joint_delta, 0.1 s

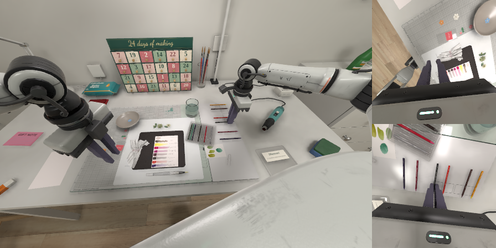R joints 84 68 -93 97 -94 82 -43, 451 -398 22, 0 -1 -100, 95 -32 0, 4. L joints 96 36 -90 112 -84 91 -50, 404 118 118, 0 0 -100, 81 -59 0, 20. Torso joints 265. Base. Head -22 49. Camera 142 -30 481, 61 -25 -75, -38 -92 0

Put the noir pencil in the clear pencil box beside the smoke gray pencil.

R517499511513508526472496 B500500500
